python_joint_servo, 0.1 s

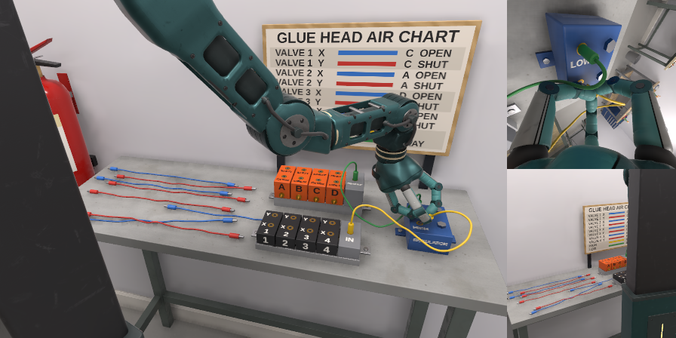R joints 30 32 57 2 -86 68, 489 -330 67, -4 -64 -77, -15 -75 64, 4, tips 0 -2 132, 12 7 138, -13 8 139. Torso joints 816. Base. Camera -194 -362 534, 72 50 -48, 54 -84 -5
arm.servo_j([0.524, 0.553, 1.004, 0.028, -1.496, 1.191])
arm.gripper.move(0.004)
arm.move_thumb(0.000, -0.002, 0.132)
arm.move_index(0.012, 0.007, 0.138)
arm.move_middle(-0.013, 0.008, 0.139)
torso.move(0.816)
base.move(0.000, 0.000, 0.000)

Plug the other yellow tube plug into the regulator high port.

arm.servo_j([0.516, 0.550, 1.011, 0.027, -1.500, 1.200])
arm.gripper.move(0.000)
arm.move_index(-0.001, 0.000, 0.128)
arm.move_middle(0.001, -0.001, 0.127)
